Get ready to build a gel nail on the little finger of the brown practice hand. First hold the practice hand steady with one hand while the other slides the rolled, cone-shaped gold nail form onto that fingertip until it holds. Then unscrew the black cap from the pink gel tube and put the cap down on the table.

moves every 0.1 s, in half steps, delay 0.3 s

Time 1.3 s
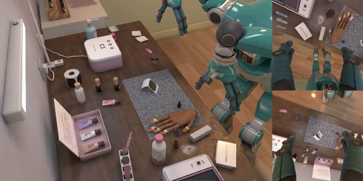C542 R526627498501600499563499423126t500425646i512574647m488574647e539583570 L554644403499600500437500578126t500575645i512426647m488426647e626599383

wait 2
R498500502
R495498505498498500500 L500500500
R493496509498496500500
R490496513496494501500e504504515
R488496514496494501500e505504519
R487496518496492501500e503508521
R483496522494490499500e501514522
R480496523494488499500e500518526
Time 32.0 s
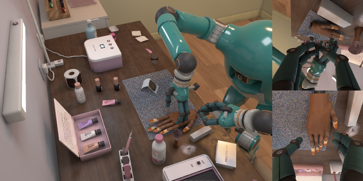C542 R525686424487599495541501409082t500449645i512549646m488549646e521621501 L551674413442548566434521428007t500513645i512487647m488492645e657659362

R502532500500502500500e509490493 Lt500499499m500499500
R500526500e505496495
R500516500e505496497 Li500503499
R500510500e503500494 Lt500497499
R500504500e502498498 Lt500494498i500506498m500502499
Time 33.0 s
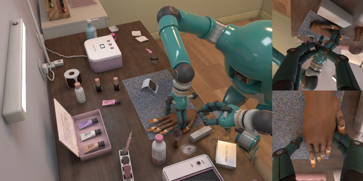C542 R525697424487599495537500407082t500449645i512549646m488549646e523620499 L551674414442548566434521428006t500512645i512487647m488492645e657659362

Ri500488500m500488500 Lt500499500i500504498
R502500498t500499500i500493500m500499500 Lt500499500
Rt500507500m500493500 Lt500498499i500505498
Rt500519498i500488499m500485499 Lt500497499
Rt500529494i500481497m500479497 Li500504499
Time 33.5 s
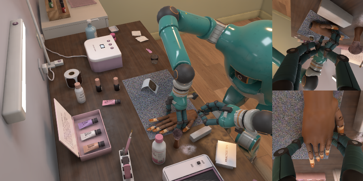C542 R525697424487599495538500407072t500455646i512542647m488545647e523620499 L551674413442548566434521428008t500514646i512487647m488491646e657659362

Lt500496499i500505499
R500500500t500530493i500477496m500475496 Lm500501500
Rt500529494
Lt500498499i500504498m500499500
R500498500
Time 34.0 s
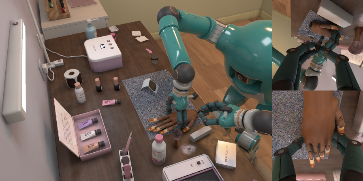C542 R525697424487599495537500407069t500456645i512541646m488544646e523620499 L551674413442548566434521428008t500513646i512487647m488491646e657659362

Lt500499499
R500494500 Li500503499
R500492500500500502500 Lt500496499i500505499m500501500
R500488500499500504500e510484501 Lt500493498i500507498m500503499
R500488500497500504500e514478498 Lt500491497i500509497m500505499
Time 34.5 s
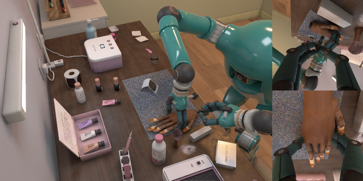C542 R525697424487599495537500407069t500456645i512541646m488544646e523620499 L551674413442548566434521428009t500514646i512487647m488490646e657659362

R502486500497500504500e516474502 Lt500493497i500508497m500503499
R502488500e514480500 Lt500496499i500507498m500501500
R500492500500500502500 Lt500498499i500506498m500498501
Lt500499500i500505498m500497501
Lt500499500
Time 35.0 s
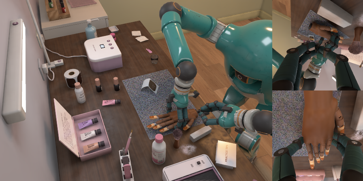C542 R525694424484599493537500407069t500456645i512541646m488544646e526616499 L551674414442548566434521428005t500512645i512486647m488494645e657659362

Li500504499m500498501
Lt500499499
Li500503499m500498500
R501496504500496500500 Lm500499500
R501494506498490502500
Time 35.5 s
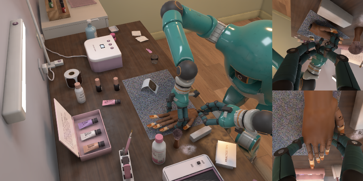C542 R525693424484598493537500407069t500456645i512541646m488544646e527614499 L551674413442548566434521428008t500514646i512487647m488491646e657659362

R502490510498484502500e489500521
R504488515498476502500e480508527 Lt500496499i500505499m500501500
R503488521497466504500e472514536 Lt500495498i500505498m500502499
R505488523497460504500e468522542
R505490523500456502500e464532541 Lt500497499m500501500
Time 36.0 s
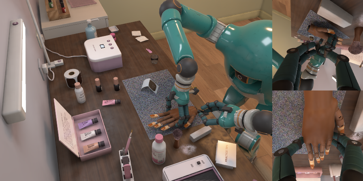C542 R525692426483598491546499411069t500456645i512541646m488544646e526614502 L551674413442548566434521428009t500514646i512487647m488490646e657659362

R503494523500456502500e468530540 Li500504498
R501496520498456502500 Lt500497499i500506498
R501496518498454500500 Li500505498
R501498518500454500500 Lt500497499
R501500518500456500500 Lt500498499i500504499m500499500
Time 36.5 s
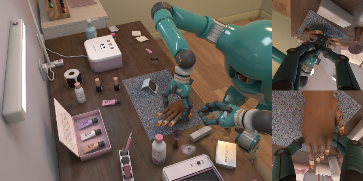C542 R526690431486597483576500435069t500456645i512541646m488544646e517620512 L551674413442548566434521428008t500513645i512487647m488491646e657659362

R502498516498456500500
R502498516498454500500 Lt500498500
R500498516498454502500
R502500516500456500500 Lt500496499i500505498m500501500
R502500514500454500500e495506521 Lt500497499
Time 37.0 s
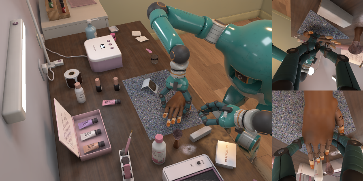C542 R527689436494597477596499473069t500456645i512541646m488544646e513624521 L551674413442548566434521428008t500514645i512487647m488491646e657659362

R500500514498454500500 Li500504499m500499500
R500498514498454500500 Lt500498499m500499500
R500500514498456500500 L498500500i500503499
R500500512498456500500 L497502504t500499499
R500500514500454500500 L495502505m500499500
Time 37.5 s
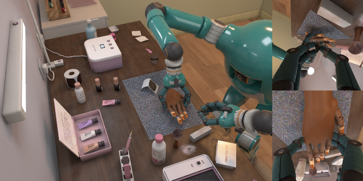C542 R527690440505597475599499516069t500456645i512541646m488544646e511627528 L551674413442548566434521428008t500514646i512487647m488491646e657659362

R500500512500454500500 L493504509
R501502510498458500500 L490504513t500497499i500504499m500501500
R501502510498464500500 L488504514500502498500t500494498i500506498m500503499
R501502508500470500500 L490504511t500492497i500507497m500504498
R499502504500480500500 L493504507m500503499
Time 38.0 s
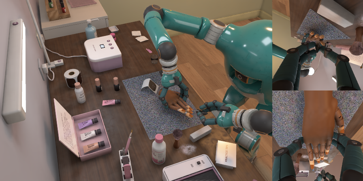C542 R527690443515596478584499555069t500456645i512541646m488544646e509632531 L550674415442548566434521428009t500514646i512487647m488490646e656659362

R502502502500488500500 L495504505t500495499i500506498m500501500
R500500502 Lt500497499m500499501
Lt500498499i500506498
R500498500 Lt500498499i500505498
Lt500499500m500498501
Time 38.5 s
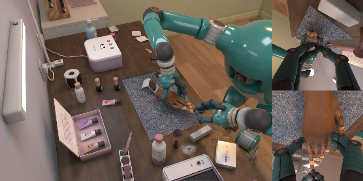C542 R528691445520596481570500571069t500456645i512541646m488544646e508634531 L547675417443548567434522428006t500512645i512486647m488493645e653660362

Li500504499
L500502502500498500500t500499500
L497502504502496498500i500503499m500498500
L493504507507492497500
L490508511508490497500
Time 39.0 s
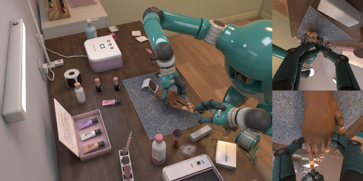C542 R528691445520596481570500571069t500456645i512541646m488544646e508634531 L547675417443548567434522428008t500514646i512487647m488491646e653660362

L490510513508490497500
L490510513506492499500
L488508512
L486508512502498500500t500497499i500504499m500501500
L486508512t500493497i500507498m500504499
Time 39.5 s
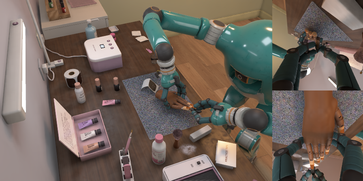C542 R528691445520596481570500571069t500456645i512541646m488544646e508634531 L545677420439546565440528425009t500514646i512487647m488489646e652660362

L488508512t500488495i500511496m500508497
L488506510t500486493i500514494m500509496
L488506510t500487494
L491506509t500488495i500516494
L493506509t500489496
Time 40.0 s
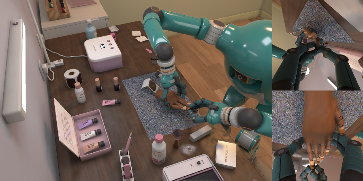C542 R528691445520596481570500571069t500456645i512541646m488544646e508634531 L542679423438545565441529424005t500512645i512486647m488494644e649661362

L493506507t500490496i500517493m500501500
L495504505
L495504505
L495504505
Lt500491496i500516493m500499500
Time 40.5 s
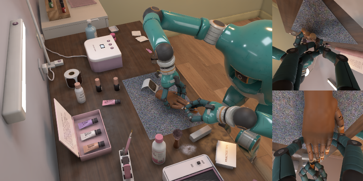C542 R528691445520596481570500571069t500456645i512541646m488544646e508634531 L539681425438545565441529424002t500511645i512485648m488499642e646662363

L497502504
hold
hold
Lt500490496i500517493m500501500
hold
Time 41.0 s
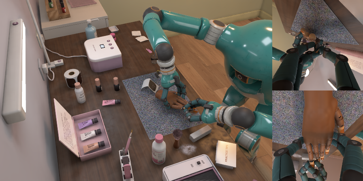C542 R528691445520596481570500571069t500457645i512541646m488544646e508634531 L538682426438545565441529424002t500511645i512486647m488499642e645663363

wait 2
L502500498
L504498499
L505498497
hold
L503498496t500492497i500515494m500498501
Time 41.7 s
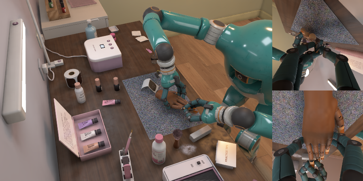C542 R528691445520596481570500571069t500457645i512541646m488544646e508634531 L539682426438545565441529424002t500511645i512486647m488499642e645663363

hold
hold
hold
hold
L502500498
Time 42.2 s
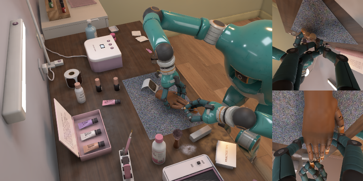C542 R528691445520596481570500571069t500456645i512541646m488544646e508634531 L539681425438545565441529424003t500512645i512486647m488498643e646662363

L502498498t500492497i500514495m500499501
L502498498
Lt500493497i500514494
Li500512495m500499500
Lt500496499i500510496m500497501
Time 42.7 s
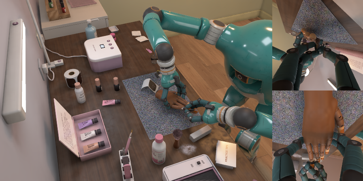C542 R528691445520596481570500571069t500456645i512541646m488544646e508634531 L540681425438545565441529424004t500512645i512486647m488497644e646662363

Lt500496498
Lt500494497i500512495m500499500
L502498498t500493497
L505498497t500492497i500512495m500502499
L509496493
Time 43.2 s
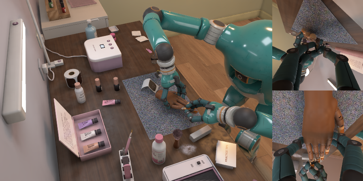C542 R528691445520596481570500571069t500456645i512541646m488544646e508634531 L540681425438545565441529424006t500513646i512487647m488495645e646662363

L511494492
L514492488t500492497
L514490486
L516490484
L516490484
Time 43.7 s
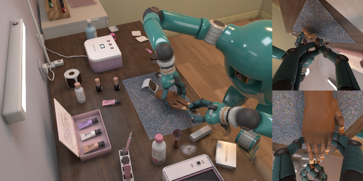C542 R528691445520596481570500571069t500456645i512541646m488544646e508634531 L542680423438545565441528424005t500513646i512487647m488496644e648662362

L514492488
L509496493
L505498497
hold
hold
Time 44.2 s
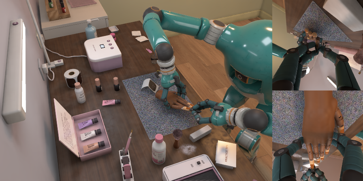C542 R528691445520596481570500571069t500456645i512541646m488544646e508634531 L546677420438545565441528424005t500513646i512487647m488496644e653661362

L498500502498498500500t500494498i500510496
L495502503t500498499i500503499
L493504507500498498500t500501500i500499500m500499500
L489506508500498498500
L486506510i500501500
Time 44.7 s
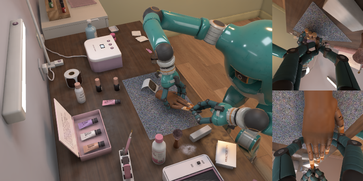C542 R528691445520596481570500571069t500456645i512541646m488544646e508634531 L546677420438545564442528424005t500513646i512487647m488496644e654660362

L488508512t500499500
L488508512
L488506510
L489506508t500498499i500502499
L491508509
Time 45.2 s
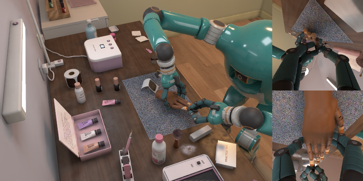C542 R528691445520596481570500571069t500456645i512541646m488544646e508634531 L543679422438546563443529423007t500514646i512485648m488495644e650661362

L493506507
L495502505i500503499
hold
hold
L500500500
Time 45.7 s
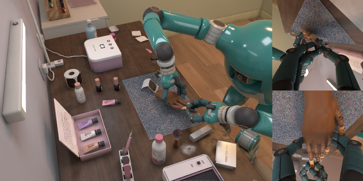C542 R528691445520596481570500571069t500456645i512541646m488544646e508634531 L540681425438546563443529423007t500514646i512485647m488495644e647662362

hold
Li500504499
L500502500t500498500
Lt500498499
L498502502
L497502504t500497499i500504498
L497504504
L497502504
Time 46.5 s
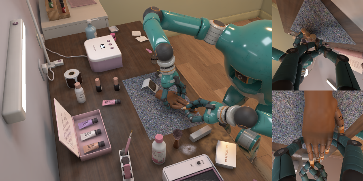C542 R528691445520596481570500571069t500456645i512541646m488544646e508634531 L540681425438546563443529423007t500514646i512486647m488495644e647662363

L498502502
L498502502i500504499
hold
hold
hold
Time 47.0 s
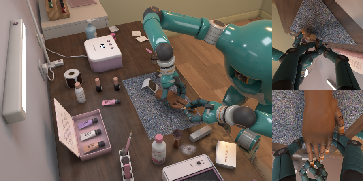C542 R528691445520596481570500571069t500456645i512541646m488544646e508634531 L539682426438546563443529423006t500514646i512486647m488495644e646662363

L500500500t500497499
L500498498
L502498498i500505499
L502498498
L502498498
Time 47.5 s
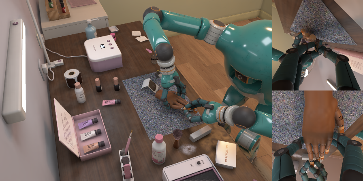C542 R528691445520596481571500571069t500456645i512541646m488544646e508634531 L539682426438546563443529423006t500514646i512486647m488495644e646662363

hold
L502500498
hold
hold
hold
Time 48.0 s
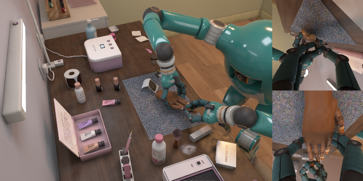C542 R528691445520596481570500571069t500456645i512541646m488544646e508634531 L539681425438546563443529423006t500513646i512486647m488495644e646662363

hold
L500498498
L502498498i500506498
hold
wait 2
Lt500494498i500507498m500498502
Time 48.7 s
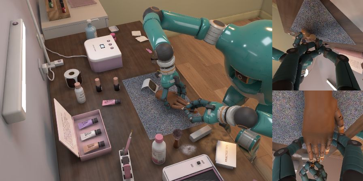C542 R528691445520596481570500571069t500456645i512541646m488544646e508634531 L540681425438546563443529423006t500514646i512486647m488495644e647662363

L500500500500500502500t500490496i500510496m500501500
Lt500485494i500513495m500505498
L500500500502500502500t500487494
Li500515494m500505498
L502502500502500502500t500490495i500514494m500502499
Lt500491496i500514495
L500500502m500500501
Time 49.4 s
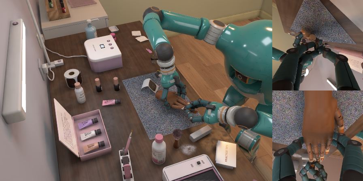C542 R528691445520596481570500571069t500456645i512541646m488544646e508634531 L540681425437545563443528423002t500511645i512485648m488498643e647662362

L497500504
L495502503
L497502504t500492497i500513495m500499500
Lt500495498i500510496m500497501
L500500502t500496499
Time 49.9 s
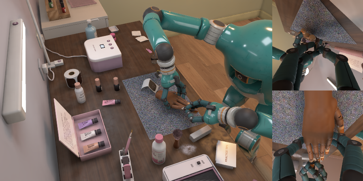C542 R528691445520596481570500571069t500457645i512541646m488544646e508634531 L540681425437544564442528423002t500510645i512485648m488499643e647663362

Lm500497501
Lt500494497i500511496m500499500
R500498500 Li500510496
Lt500493497
Lt500491496i500512495m500502499
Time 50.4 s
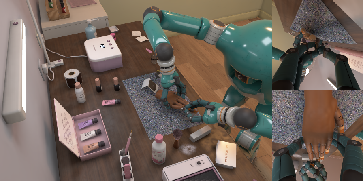C542 R528691445520596481570500571069t500456645i512541646m488544646e508634531 L539682425437544564442528423004t500512646i512486647m488496644e647663363

L498502502t500488495i500514495m500504499
Li500515494m500504498
Lt500488495
L500500502t500489495
hold
Lt500490496i500514495m500500501
hold
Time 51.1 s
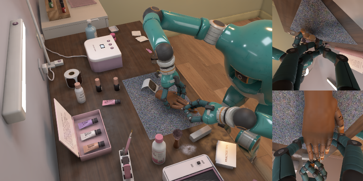C542 R528691445520596481570500571069t500456645i512541646m488544646e508634531 L539682426437544564442528423001t500511645i512486647m488500642e646663363

hold
Li500513495
L498500502t500492497m500499500
L497502504t500493497i500511496m500498500
L497502504
L497502504t500494498m500498501
Lt500492497i500513495
Lt500490496i500514495m500501500
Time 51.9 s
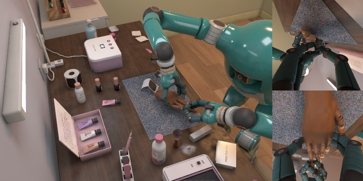C542 R528691445520596481570500571069t500457645i512541646m488544646e508634531 L539682426437544564442528423002t500511645i512485647m488499643e646663363

hold
Lt500491496i500513495
Li500512496
hold
Lt500493497m500499500
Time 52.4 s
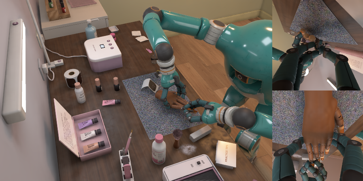C542 R527691445520596481570500571069t500457645i512541646m488544646e508634531 L539682426437544564442528423003t500511645i512486647m488498644e646663363

Li500513495
hold
Lt500492497
Lt500490496i500514494m500501499
Lm500502499
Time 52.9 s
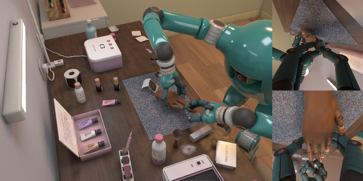C542 R527691445520596481570500571069t500457645i512541646m488544646e508634531 L539682426437544564442528423003t500511645i512485647m488498644e646663363

L500500500i500515494
L502498500t500489495m500502499
L504498499t500488495
L505498497
L505498497
L505498497
L503498496
L502498498t500490496
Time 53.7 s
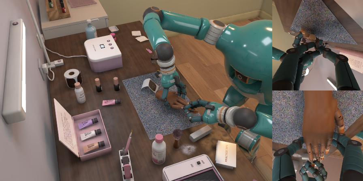C542 R528690445520596481570500571069t500457645i512541646m488544646e508634531 L539682426437544564442528423002t500511645i512486647m488500642e646663363

hold
Lt500492497i500514495m500499501
hold
Li500513495
L500500500500500498500t500492497m500499501
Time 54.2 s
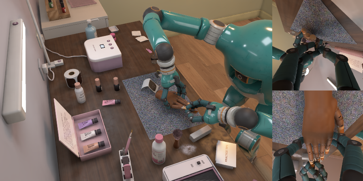C542 R528691445520596481570500571069t500456645i512541646m488544646e508634531 L540681425437544564442528423002t500511645i512486647m488500642e647663362

L498500500501500496500t500493497i500512495m500498500
L496500501501500492500i500511496m500498501
L496498501498500488500t500494498
L496496501494500485500
L498496502490500486500i500512495e479468505
L498496502488502486500i500511496
